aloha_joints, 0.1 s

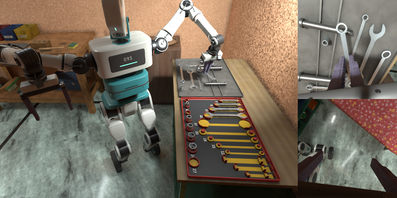R joints 19 113 5 116 -59 101 -153, 299 -411 258, 0 0 -100, 0 -100 0, 128. L joints 33 130 -59 118 -71 75 -15, 148 559 97, -26 4 -96, -14 -99 0, 11. Torso joints 342. Base. Camera 1028 -267 787, -72 30 -63, 43 90 -5
[0.580, 2.266, -1.037, 2.055, -1.243, 1.318, -0.263, 0.08, 0.331, 1.967, 0.089, 2.029, -1.032, 1.770, -2.678, 1.00, 0.342, 0.000, 0.000, 0.000]

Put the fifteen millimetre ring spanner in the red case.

[0.490, 2.117, -0.814, 2.047, -1.301, 1.404, -0.262, 0.00, 0.331, 1.967, 0.089, 2.029, -1.032, 1.770, -2.678, 1.00, 0.342, 0.000, 0.000, 0.000]
